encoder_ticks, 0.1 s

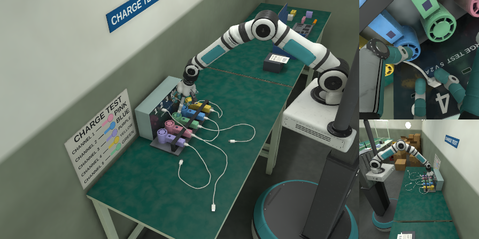R joints -20 51 82 -6 28 13, 725 230 129, 31 6 -95, 93 19 32, 48, tips 0 -29 145, 112 -36 130, 18 28 146, -18 28 146, -110 -35 132. Torso joints 759. Base. Camera -249 1256 1218, 53 -54 -65, -75 -65 -7
1821,2630,2980,1984,2372,2198,48,0,-29,145,112,-36,130,18,28,146,-18,28,146,-110,-35,132,759,0,0,2048

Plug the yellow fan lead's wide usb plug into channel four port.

1820,2631,2976,1985,2380,2197,0,0,-1,128,106,-35,135,3,4,132,-3,4,132,-105,-34,136,759,0,0,2048
